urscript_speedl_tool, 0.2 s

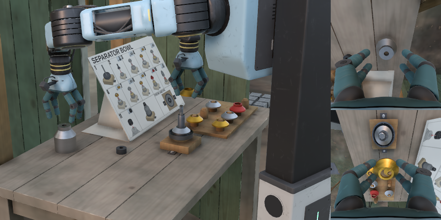R 74 488 1565, 1 100 0, -89 0 46, 40, tips 19 -28 131, 19 29 131, -19 30 131, -19 -29 131. L -309 536 1478, 1 100 0, -89 1 46, 66, tips 19 41 131, 19 -41 131, -19 -41 131, -19 41 131. Base. Camera 640, 0 33 94, 100 0 0

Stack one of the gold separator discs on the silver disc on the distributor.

speedl(in_tool([0.177, -0.017, 0.052, 0.00, 0.00, 0.00]), a=5) # right
rq_move(197) # right
set_thumb([0.000, 0.000, 0.000]) # right
set_index([0.000, -0.005, 0.000]) # right
set_middle([0.000, -0.005, -0.001]) # right
set_ring([0.000, 0.000, 0.000]) # right
speedl(in_tool([0.002, 0.001, 0.000, 0.00, 0.00, 0.00]), a=5) # left
rq_move(102) # left
set_thumb([0.000, 0.000, 0.000]) # left
set_index([0.000, 0.000, 0.000]) # left
set_middle([0.000, 0.000, 0.000]) # left
set_ring([0.000, 0.000, 0.000]) # left
set_base([0.000, 0.000, 0.00])
